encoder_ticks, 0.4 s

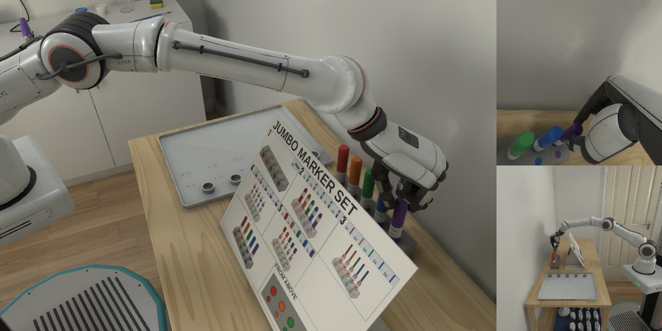R joints 46 58 44 -19 45 -1, 673 -625 148, 1 -3 -100, 61 -79 4, 7, tips 22 46 176, 23 86 178, 9 64 89, -14 61 79, -31 59 72. Torso joints 496. Base. Camera 130 -900 715, 44 63 -64, 79 -61 -6
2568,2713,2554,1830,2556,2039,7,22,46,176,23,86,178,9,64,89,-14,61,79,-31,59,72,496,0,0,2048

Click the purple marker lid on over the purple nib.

2568,2711,2549,1829,2565,2035,0,23,66,170,26,64,170,9,64,89,-14,62,79,-30,59,73,496,0,0,2048
